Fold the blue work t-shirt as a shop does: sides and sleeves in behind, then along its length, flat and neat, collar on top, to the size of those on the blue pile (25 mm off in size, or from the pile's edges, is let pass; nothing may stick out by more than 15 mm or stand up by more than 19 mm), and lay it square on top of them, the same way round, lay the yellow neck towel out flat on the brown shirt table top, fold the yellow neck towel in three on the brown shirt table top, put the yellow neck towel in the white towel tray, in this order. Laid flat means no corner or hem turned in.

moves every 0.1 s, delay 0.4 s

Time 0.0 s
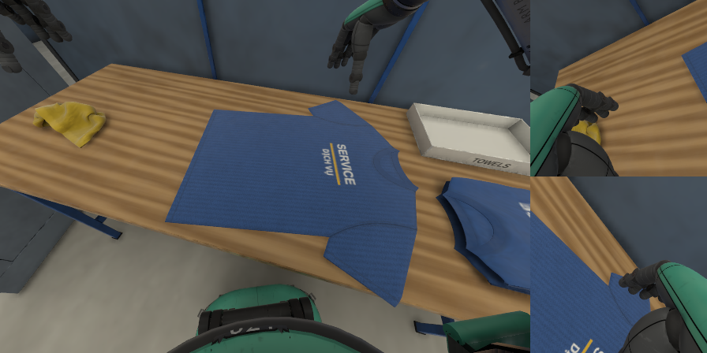C554 R543545350500600499489501599096t515488623i521606624m504606625r487607622l472604602e607539284 L416526327500600500512500401096t515512623i521394624m504394625r487393622l472396602e378527246 E493544

hold
E491500
E467501
E434502
E401502
E376503
E364503
E366503
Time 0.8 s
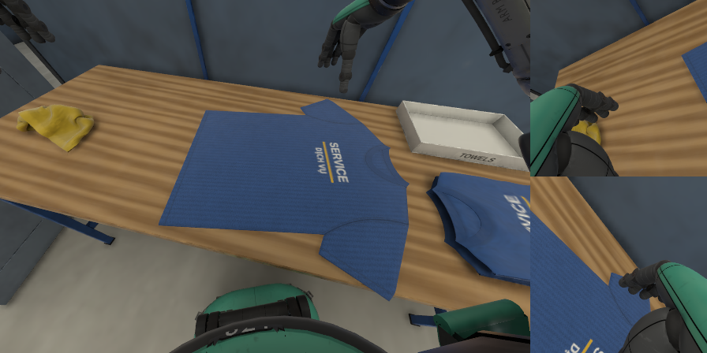C554 R529545354500600499478501597096t515488623i521606624m504606625r487607622l472604602e600539295 L406526317500600500523500403096t515512623i521394624m504394625r487393622l472396602e377527233 E487544

E383503
E413502
hold
hold
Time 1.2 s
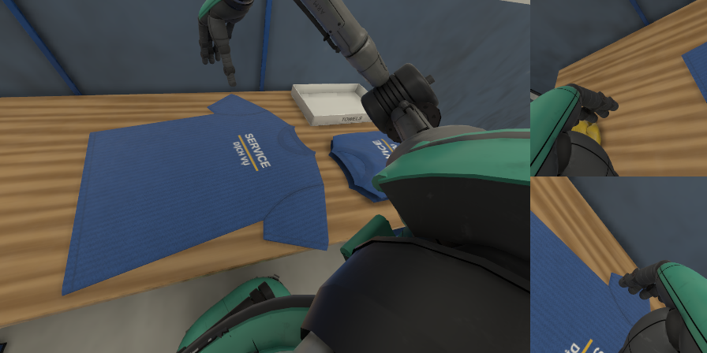C551 R461546351501600500431501572096t515488623i521606624m504606625r487607622l472604602e552539337 L374527256500600501570500429096t515512623i521394624m504394625r487393622l472396602e392527169 E455545

hold
hold
hold
hold
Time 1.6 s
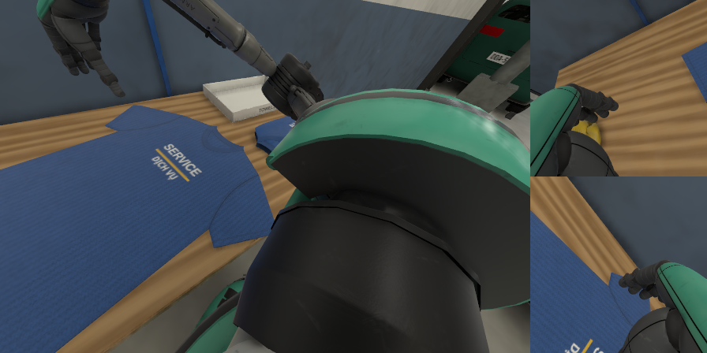C549 R427546334501600500413501549096t515488623i521606624m504606625r487607622l472604602e518540348 L372528218500600501588500452096t515512623i521394624m504394625r487393622l472396602e415528140 E439545

hold
B500500498
B500500488
B500500472
B500500456
B500500444
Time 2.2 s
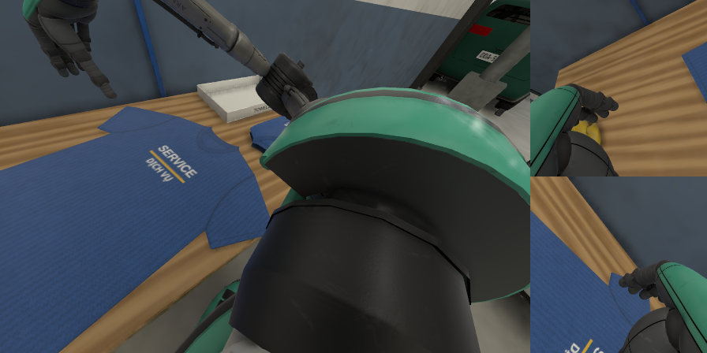C549 R426546334501600500412501548096t515488623i521606624m504606625r487607622l472604602e517540348 L372528217500600501588500453096t515512623i521394624m504394625r487393622l472396602e415528139 E438545

R501500501 B500500436
B500500432
B500500435
B500500443
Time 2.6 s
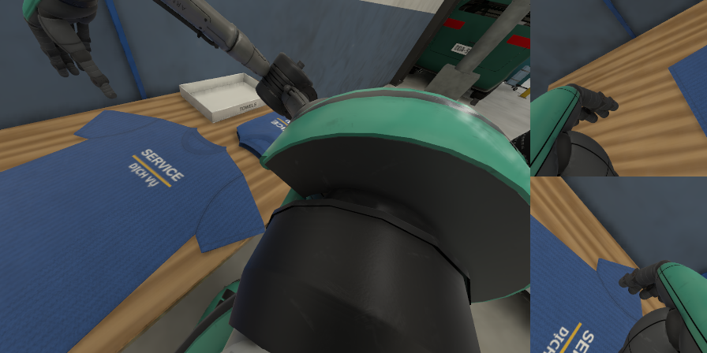C549 R426547334501600500412501548096t515488623i521606624m504606625r487607622l472604602e517540348 L372528217500600501588500453096t515512623i521394624m504394625r487393622l472396602e415528139 E438545

B500500455
B500500470
B500500487
hold
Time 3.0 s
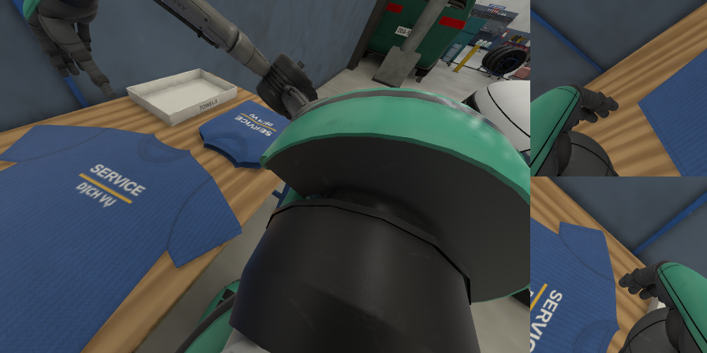C549 R426547334501600500412501548096t515488623i521606624m504606625r487607622l472604602e517540348 L372528217500600500588500453096t515512623i521394624m504394625r487393622l472396602e415528139 E438545

hold
hold
hold
hold
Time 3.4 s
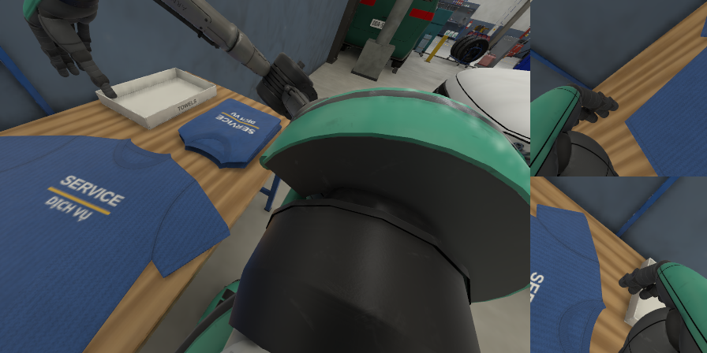C549 R426547334501600500412501548096t515488623i521606624m504606625r487607622l472604602e517540348 L372528217500600500588500453096t515512623i521394624m504394625r487393622l472396602e415528139 E438545

E508500
E531500
E564500
E597500
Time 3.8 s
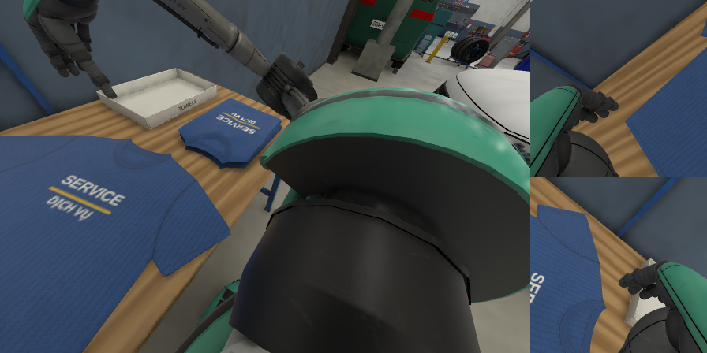C549 R426547334501600500412501548096t515488623i521606624m504606625r487607622l472604602e517540348 L372528217500600501588500453096t515512623i521394624m504394625r487393622l472396602e415528139 E438545

E619500
E624500
E611500
E581500
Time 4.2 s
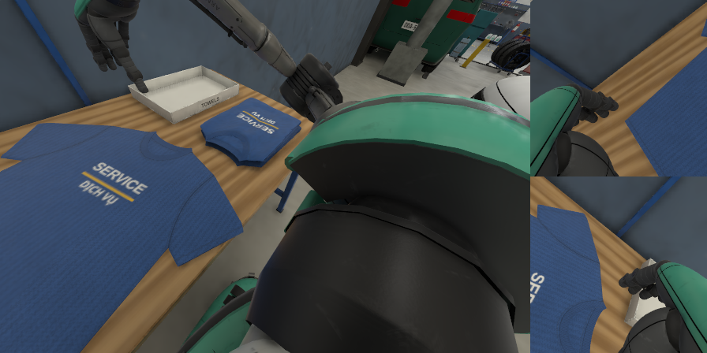C551 R450546347501600500425501566096t515488623i521606624m504606625r487607622l472604602e542540342 L372527245500600501576500435096t515512623i521394624m504394625r487393622l472396602e398528159 E450545

hold
hold
hold
hold
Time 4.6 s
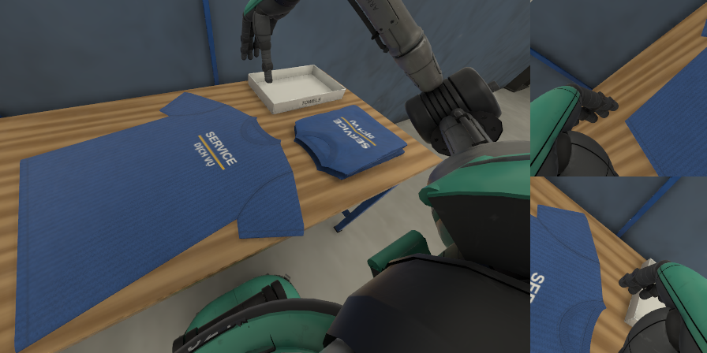C554 R510545357501600499463501593096t515488623i521606624m504606625r487607622l472604602e589539310 L394526302500600500537500407096t515512623i521394624m504394625r487393622l472396602e377527215 E478545

hold
hold
hold
R499504504t500505501i500495501m500495500r500495500l500497502 L497506502t500495501i500505501m500505500r500505500l500503502
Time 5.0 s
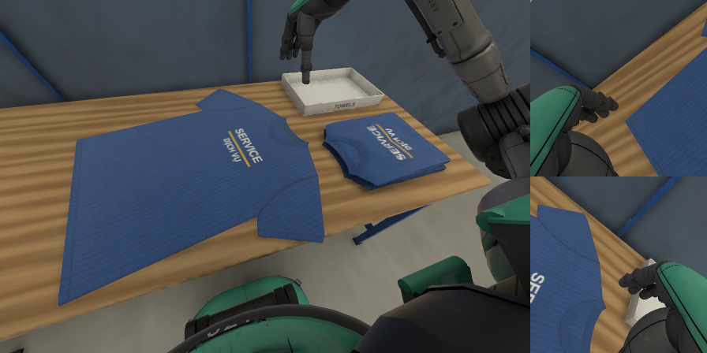C555 R519545356501600499470501595096t515488623i521606624m504606625r487607622l472604602e595538303 L399526309500600500531500405096t515512623i521394624m504394625r487393622l472396602e377526223 E482545

R498509510500499500500t500510501i500490501m500489500r500489500l500492504 L494513505500499500500t500490501i500510501m500511500r500511500l500508504
R496516516500498500500t500511501i500488501m500488500r500488500l500491504 L490522508500498500500t500489501i500512501m500512500r500512500l500509505
R495520521500498500500t500513500i500488500m500488500r500488500l501492504 L488527511500498500500t500487500i500512500m500512500r500512500l500508504
R494523525500498500500t500512500i500489500m500488500r500488500l501494503 L486533513500498500500t500488500i500511500m500512500r500512500l501507503
R493525528501498501500t500508500i500495500m500493500r500494500l500492503 L484536514500497500500t500492500i500505500m500507500r500506500l501507502
R493527528501497501500t500512500i500494500m500496500r500494500l500491502 L483537514500497500500t500488500i500506500m500504500r500507500l500508501
